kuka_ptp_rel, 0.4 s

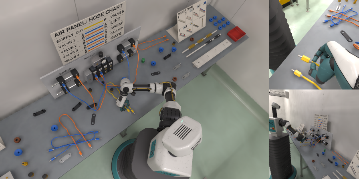R joints -12 54 108 91 -83 -36, 261 -323 917, -46 14 -88, 51 85 -13, 0, tips 19 35 106, 19 50 108, 6 45 63, -10 43 56, -22 42 51. Torso joints 462. Base. Camera 245 167 2301, -1 -44 -90, -97 -21 11

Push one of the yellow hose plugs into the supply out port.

PTP_REL {A1 4.41, A2 -1.38, A3 6.20, A4 -10.18, A5 -0.34, A6 30.05}
GRIP(0.2)
SET_thumb({thumb_x 0.1, thumb_y 1.0, thumb_z -0.1})
